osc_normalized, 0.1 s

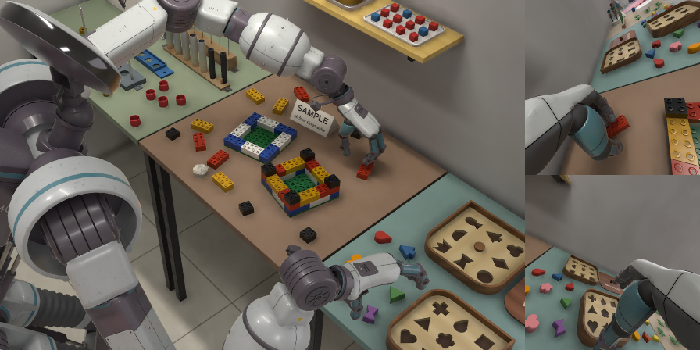R 599 -497 187, 37 -4 -93, 92 -11 37, 119, tips 21 -14 152, 30 130 154, 6 130 155. L 884 13 59, -2 3 -100, -60 80 4, 40, tips 21 -28 153, 30 -89 154, 6 -89 155. Base. Camera 4 -1107 1281, 34 65 -68, 89 -46 -1

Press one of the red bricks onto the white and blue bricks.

[0.000, 0.000, 0.000, 0.000, 0.000, 0.000, -1.00, 0.000, 0.000, 0.000, 0.000, 0.000, 0.000, 0.000, 0.000, 0.000, 0.025, -0.034, -0.016, 0.002, 0.002, 0.008, 0.32, 0.000, 0.000, 0.000, 0.000, 0.000, 0.000, 0.000, 0.000, 0.000, 0.000, 0.000, 0.000]
